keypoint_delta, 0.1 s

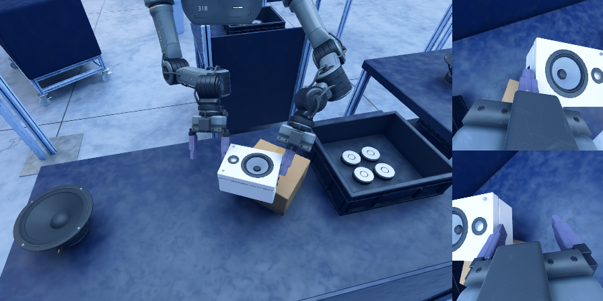R -66 577 512, -4 75 -66, -96 16 24, 90. L 148 564 442, -34 71 -61, -91 -8 42, 0. Base. Camera 788, -2 73 68, 100 2 0

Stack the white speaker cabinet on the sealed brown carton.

R544497531498498494493502506 L518503521483498510482499506 B500500500
